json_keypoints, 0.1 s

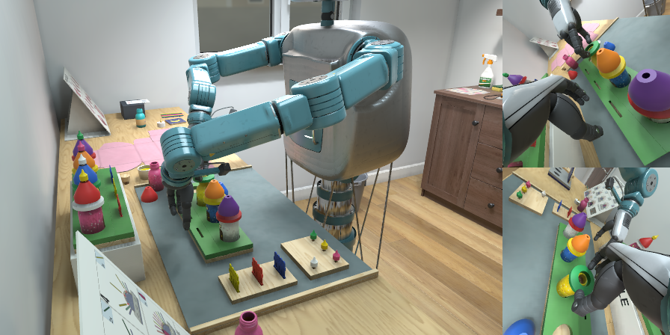R 492 84 110, -1 -1 -100, 50 86 -1, 32, tips 15 15 111, 15 78 111, 7 45 63. L 587 227 85, 0 0 -100, 0 100 0, 59, tips 15 -10 124, 21 -84 125, 4 -85 125. Base. Camera 753 1012 520, -37 -85 -37, -92 40 -1
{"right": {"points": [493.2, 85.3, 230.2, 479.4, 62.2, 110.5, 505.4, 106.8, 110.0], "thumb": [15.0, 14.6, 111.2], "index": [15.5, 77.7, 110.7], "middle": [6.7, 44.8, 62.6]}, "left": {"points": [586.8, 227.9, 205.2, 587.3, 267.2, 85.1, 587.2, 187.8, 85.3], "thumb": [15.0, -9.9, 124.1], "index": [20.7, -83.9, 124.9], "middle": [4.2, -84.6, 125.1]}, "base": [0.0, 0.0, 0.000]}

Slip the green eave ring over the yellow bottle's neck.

{"right": {"points": [493.3, 85.0, 226.1, 483.2, 68.6, 106.3, 501.6, 100.3, 106.0], "thumb": [15.1, 20.0, 110.3], "index": [16.4, 72.1, 109.0], "middle": [6.6, 44.8, 63.2]}, "left": {"points": [586.8, 227.8, 205.2, 587.3, 267.4, 85.1, 587.1, 187.6, 85.3], "thumb": [14.8, -9.5, 124.1], "index": [20.7, -84.1, 124.9], "middle": [4.1, -84.4, 125.0]}}
